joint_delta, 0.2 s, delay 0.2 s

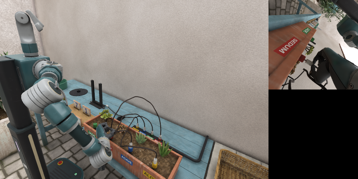R joints 82 129 -140 79 14 92 -50, 119 -536 175, 99 -5 -9, 5 100 0, 0, tips 17 38 106, 19 53 108, 7 45 63, -10 43 56, -22 42 51. Torso joints 745. Base. Camera -376 -915 690, 82 42 -40, 48 -88 6

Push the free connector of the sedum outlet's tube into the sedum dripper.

R526490474476498505496500t503521486i505480485m500499501r500500500l501499501 B500500500
